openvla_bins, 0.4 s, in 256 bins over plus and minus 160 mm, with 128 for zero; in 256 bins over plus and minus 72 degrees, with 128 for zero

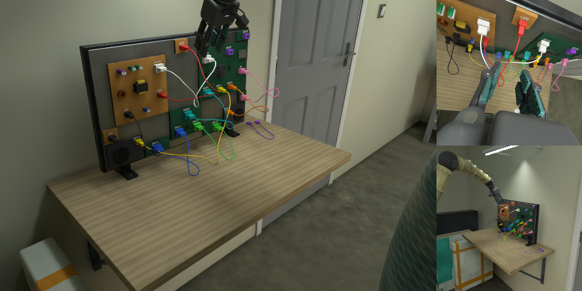R -26 -285 951, -26 54 80, 78 -36 50, 41. Camera 589, 1 -89 -45

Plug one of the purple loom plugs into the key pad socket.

199 111 178 120 133 129 94
